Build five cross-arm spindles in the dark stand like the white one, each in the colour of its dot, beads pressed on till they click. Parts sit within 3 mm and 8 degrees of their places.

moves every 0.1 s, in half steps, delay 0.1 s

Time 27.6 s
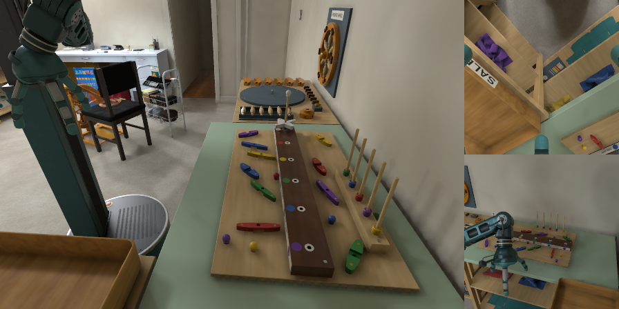C530 R398557387500600500596500527148t500416653i573542653m427542653e386513450

hold
R505500513495494496500
R513502532487484493500
R528500555483474489500t500503501i497498501m503498501
R541494574483464489500t500511504i485492505m515491505
R554488585485458490500t500505500i496498500m504498500
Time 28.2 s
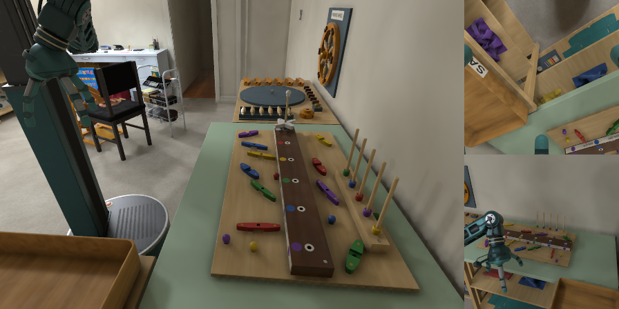C530 R402557395506599491592497540148t500417653i571541653m429541653e385520458

R561486590486454492500t500506501i492495502m508495502
R563484589490452494500t500515502i480489503m520489503
R563484589493450495500t500499499i502501498m498501498
R564484588495450496500t500498498i505503497m495503497
R564486588497450499500t500496496i510506495m490506495
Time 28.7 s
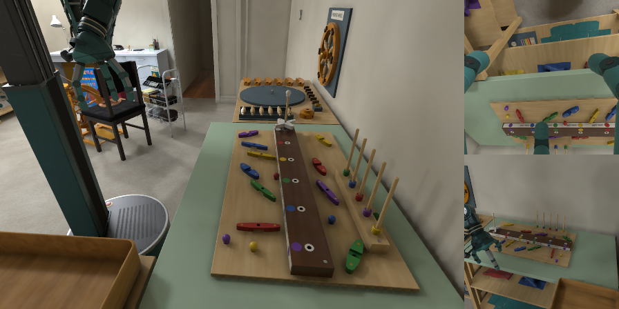C530 R418553418517598486567499575119t500429655i557533656m443533656e382530478

R564486588498448501500t500502498i503501497m497502497
R565488590498448501500t500504499i499499499m501499499
R565490590499448503500t500505500i496498500m504498500
R564492588500448504500t500506501i494497501m506497501
R565494590500448504500t500517501i480488502m520488502
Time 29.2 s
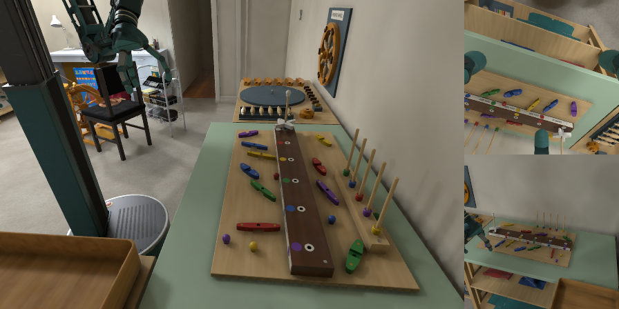C530 R435550441520598493526502597124t500431652i561536653m439535653e382532489

R564494590500448504500t500499500i499499500m501499500
R560496592498448505500t500498499i498499499m502499499
R557496594499448507500t500495499i503502498m497502498
R554498598499450507500t500501500i498499499m502499499
R552498599499452507500t500506500i497498500m503498500
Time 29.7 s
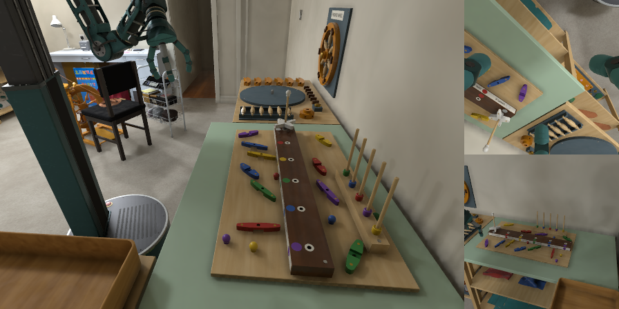C530 R451548465515599500479503598110t500435652i554531653m446531653e386532495

R547498602498452508500t500508500i496498500m504498500
R543496602498452508500t500506500i496498500m504498500
R535498604498452508500i496498500m504498500
R531498606498452508500t500502500i496498500m504498500
R525498607498454508500i496498500m504498500
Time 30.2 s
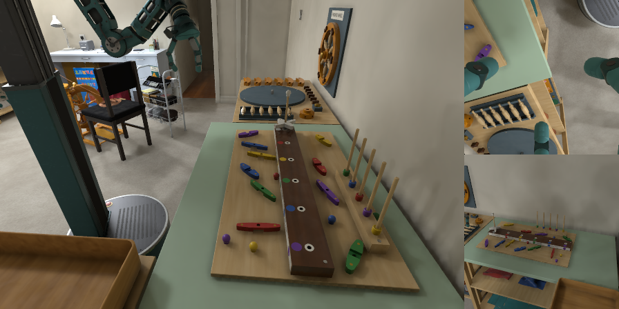C530 R462548493507600502439503579098t500442653i549528653m451528653e393530502

R520498606498456508500t500503500i496498500m504498500
R512498596497460506500t500503500i496498500m504498500
R508496580497466504500t500504500i496498500m504498500
R504498553499478503500t500504500
R501498522t500505500
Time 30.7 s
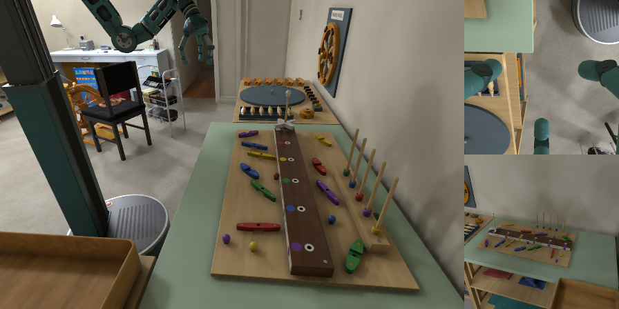C530 R465547517500600500415500553086t500446653i544525653m456525653e397527511

Ri494497499m506497499
R499500498t500511498i484491497m516491497
Rt500501500i501500500m499500500
B500500498
B500500494
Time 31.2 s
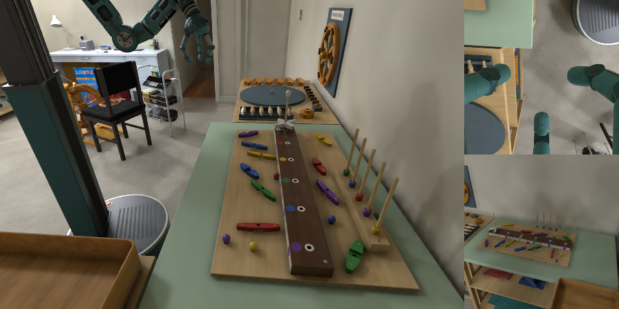C530 R465547518500600500414500552069t500454652i536521652m464521652e398527513

B501500488
B501500482
B501500476
R501500497 B501500470
B502500464
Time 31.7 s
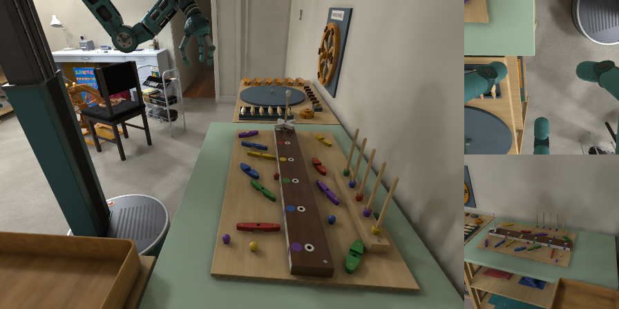C530 R467547511500600500418500557081t500451653i542524652m458525652e399527510

B503500459
R502500499 B503500454
B503500449
B503500444
B503500439
